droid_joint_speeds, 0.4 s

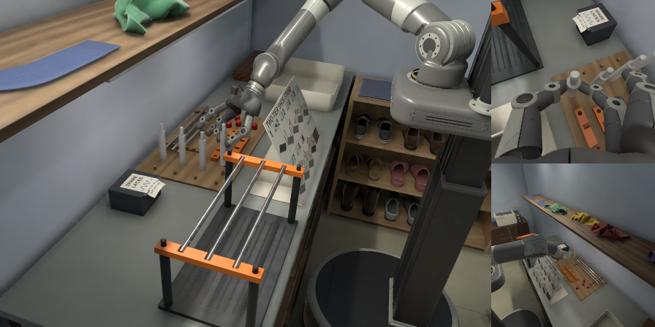R joints 44 70 50 108 -14 10 13, 644 147 149, 31 62 -72, 90 -44 0, 17, tips 0 -22 175, 30 95 176, 0 18 177, -30 95 176. Torso joints 913. Base. Camera 262 1267 820, 22 -81 -54, -95 -30 5

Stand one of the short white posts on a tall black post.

[-0.19, -0.42, 0.03, 0.20, 0.23, -0.20, 0.27, 0.98, 0.000, 0.000, 0.000, 0.000, 0.000, 0.000, 0.000, 0.000, 0.000, 0.000, 0.000, 0.000, 0.000, 0.000, 0.000, 0.000]
